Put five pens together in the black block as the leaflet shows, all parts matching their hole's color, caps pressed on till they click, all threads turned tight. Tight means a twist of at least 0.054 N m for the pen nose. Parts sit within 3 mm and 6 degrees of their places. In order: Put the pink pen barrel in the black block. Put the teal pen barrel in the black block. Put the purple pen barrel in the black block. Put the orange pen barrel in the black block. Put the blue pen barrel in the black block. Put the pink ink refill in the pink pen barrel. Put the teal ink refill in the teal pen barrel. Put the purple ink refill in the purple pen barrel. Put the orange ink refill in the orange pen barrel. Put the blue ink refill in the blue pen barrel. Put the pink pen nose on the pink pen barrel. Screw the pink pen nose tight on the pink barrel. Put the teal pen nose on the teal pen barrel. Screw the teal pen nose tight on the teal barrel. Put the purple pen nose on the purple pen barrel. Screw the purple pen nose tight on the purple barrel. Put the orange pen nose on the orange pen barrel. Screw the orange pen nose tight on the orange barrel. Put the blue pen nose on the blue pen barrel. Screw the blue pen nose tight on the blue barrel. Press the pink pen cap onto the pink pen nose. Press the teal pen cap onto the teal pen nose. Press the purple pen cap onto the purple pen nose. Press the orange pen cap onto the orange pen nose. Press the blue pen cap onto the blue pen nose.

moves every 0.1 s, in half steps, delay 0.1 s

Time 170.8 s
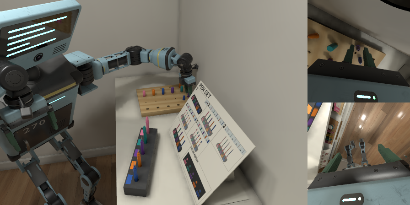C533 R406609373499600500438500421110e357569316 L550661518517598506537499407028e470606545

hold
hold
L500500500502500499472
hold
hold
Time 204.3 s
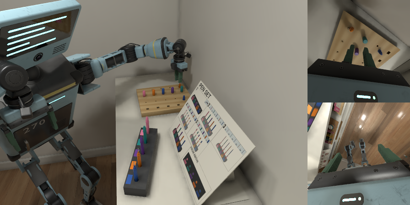C533 R406609373499600500438500421110e356569316 L537647542500600499550499414028e462605552

L522528548502486499500
L512534524502496499500
L505524507
hold
hold
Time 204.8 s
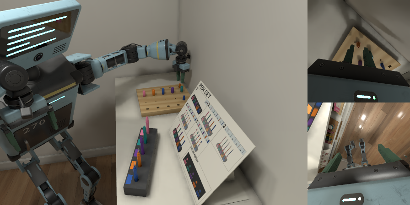C533 R406609373499600500438500421110e356569316 L540653549500600500555499417028e463605551

hold
L500516500
L498532501
L500536503502498499500
L500532500
L500520500
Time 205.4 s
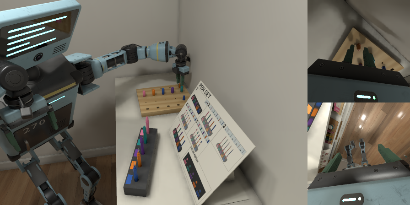C533 R406609373499600500438500421110e357569316 L540659549501600500556500417028e462605551

hold
L500500500
L500500500500500500472
L500500500
hold
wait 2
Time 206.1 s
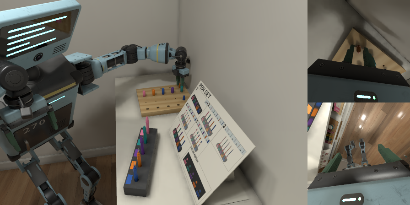C533 R406609373499600500438500421110e357569316 L540661549501600500556500417018e462605551

hold
hold
hold
L500486500
L498472497
L493458483500496500500
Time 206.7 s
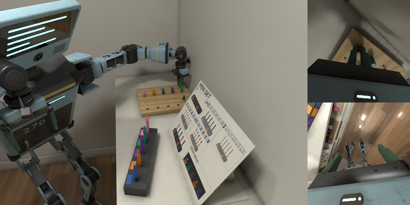C533 R406609373499600500438500421110e357569316 L540659549501600500556500417012e462605551

L488452462500492500500
L476462434498484501500
L468476413498478501500
L464484400500474500500
L463484399500474500500
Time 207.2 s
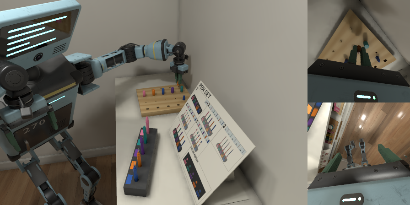C533 R406609373499600500438500421110e357569316 L534649533501600500567499425012e460604553

L463484399498474501500
L462484397498474501500
L462484397500474503500
L463484399500474503500
L463484399498474501500
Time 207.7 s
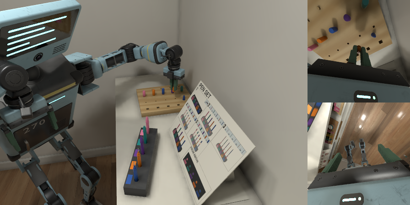C533 R406609373499600500438500421110e357569316 L524645505501600500583500444012e464604550

L463484399498476501500
L463484399498476501500
Re501500502 L465484398500474500500e541486457
L465484398500474500500
L464480396500472500500
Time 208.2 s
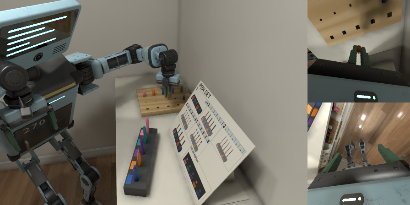C533 R406609373499600500438500421110e357569316 L515641477501600500594500465012e475601539

L462484397500474500500
L463484399498474501500
L464484400498474501500
L463482399500474500500
L463484399499474498500e530474418
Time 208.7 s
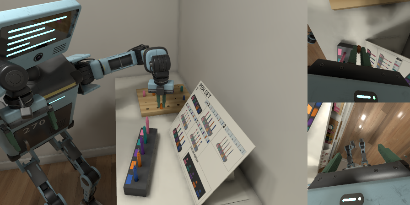C533 R406609373499600500438500421110e357569316 L505636449500600500599500489012e486597519

L463484399499474498500
L464482400498474501500
L464482400498474501500
L463484399500476500500
L463484399499476498500
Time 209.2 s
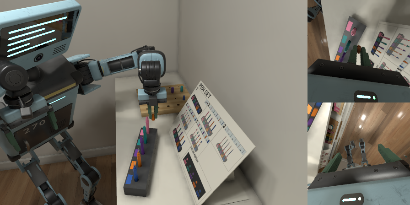C533 R406609373499600500438500421110e357570316 L495631421500600500599500514012e492591494

L465484398499474498500e497478405
L464484400498474501500e489474405
L465484405498474501500
L468488413499474498500
L477506433499482498500
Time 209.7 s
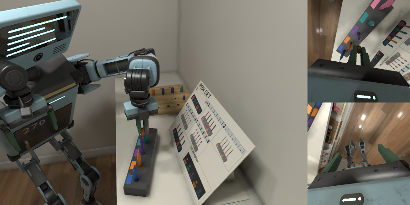C533 R406609373499600500438500421110e357569316 L485627394499600499593501538012e489585468

L485522457
L493524480500498500500
L498514494
L500508500
hold
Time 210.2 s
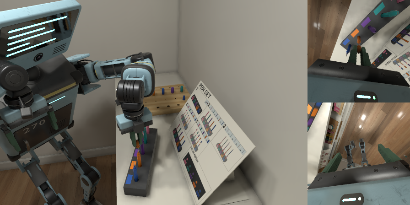C533 R406609373499600500438500421110e357569316 L483631386500600499590500543012e488587462

hold
hold
L501514502
L501528502
L500534500
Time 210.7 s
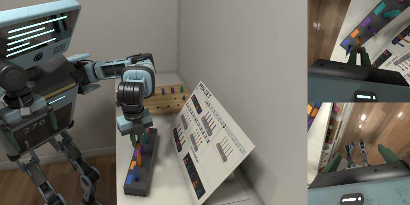C533 R406609373499600500438500421110e356569316 L483634386500600499590500543012e488589463

L500532500
L500524500
L500514500
hold
hold
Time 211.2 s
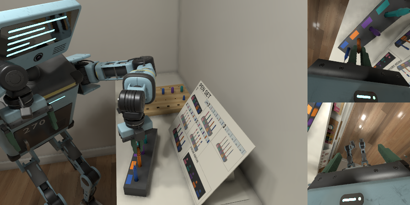C533 R406609373499600500438500421110e356569316 L483639386500600499590500543012e489591463

hold
hold
L500500500500542500500
L500502500499586498500
L502502499497602500500
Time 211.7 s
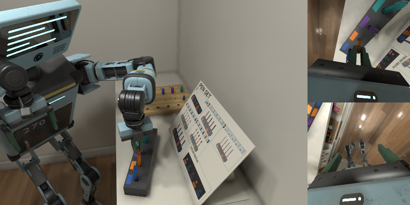C533 R406609373499600500438500421110e357569316 L483639386500600499599500513012e489592463

L502502499500602500500e503504500
L500500500500604500500
L500502500500604500500
L500502500500602500500
L500500500500602500500
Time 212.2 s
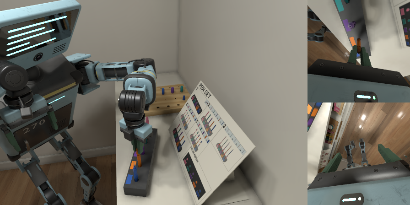C533 R406609373499600500438500421110e356569316 L483640386500600499567499425012e489594463

L499500498500604500500e500502500
L499500498500604500500
L500500500500602500500
L500500500500602500500
L500500500500602500500
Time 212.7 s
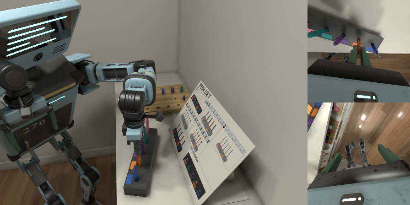C533 R406609373499600500438500421110e356569316 L483640386500600499476499403012e489596462

L499502498500602500500e500502500
L499502498500602500500
L500500500500604500500
L500500500500604500500
L500502500500588500510
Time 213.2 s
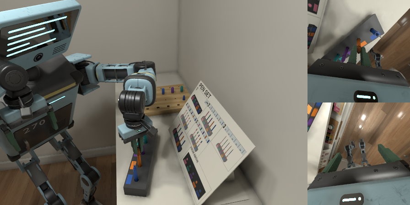C533 R406609373499600500438500421110e356570316 L483640386500600499406500466012e489597462

L500502500500514500507
L500502500500436500500e500490503
L500500500500398500500
L500500500500390500500
L501502502500390500500
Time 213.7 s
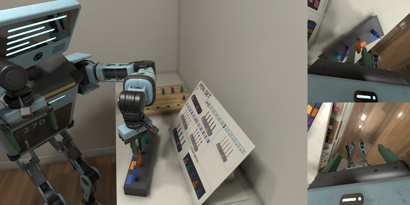C533 R406609373499600500438500421110e356569316 L483640386500600499433499426019e489596462

L500500500500392500500
L500500500500392500500
L500502500500392500500
L500502500498390501500e501490504
L500502500498390501500
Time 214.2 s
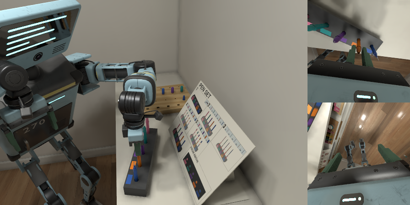C533 R406609373499600500438500422110e356569316 L483641386500600499528499404019e489595463

L500500500500392500500
L500500500500392500500
L498502501500390500500
L500500500500390500500
L500500500500392500500e500492500
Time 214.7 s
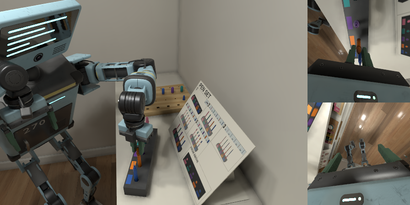C533 R406609373499600500438500421110e357570316 L483641386500600499597499475019e489594463

L500500500500392500500
L500500500500392500500
L500500500498392501500e498488501
L500500500498390501500
L500498500500390500500
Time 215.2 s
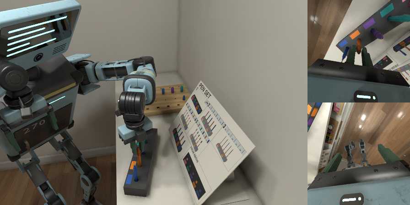C533 R406609373499600500438500421110e357570316 L483641386500600498571501570019e489591463

L500500500501392502500
L500500500500392500500
L500500500500392500500
L500500500500392500500
L500500500500390500500e497486500
